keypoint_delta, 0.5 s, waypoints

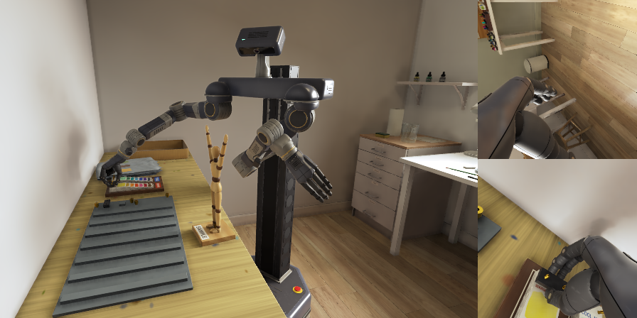R -584 479 1263, -3 100 -1, -95 -3 -30, 17, tips 14 31 124, 24 63 125, 6 63 125, -10 42 56, -22 41 51. L 256 348 899, 67 65 36, -21 -29 93, 96, tips 15 12 123, 21 -106 124, 4 -106 125, -13 -107 122, -28 -104 102. Base. Camera 533, 0 27 96, 100 -1 0

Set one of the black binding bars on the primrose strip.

R499502501511499502493499495t500496500i500504500m500504500r500500500l501500501 L500500500500500500499500500 B500500500
